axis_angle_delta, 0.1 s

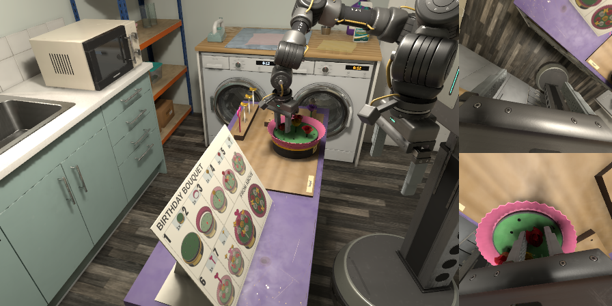R 541 -182 107, -9 -6 -99, 61 -79 0, 35. L 487 405 348, 0 0 -100, 0 -100 0, 110. Camera 831 872 739, -7 -82 -57, -99 11 -4

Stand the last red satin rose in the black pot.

right position: 0.0 0.0 0.0; gripper: 4.4
left position: 0.0 0.0 0.0
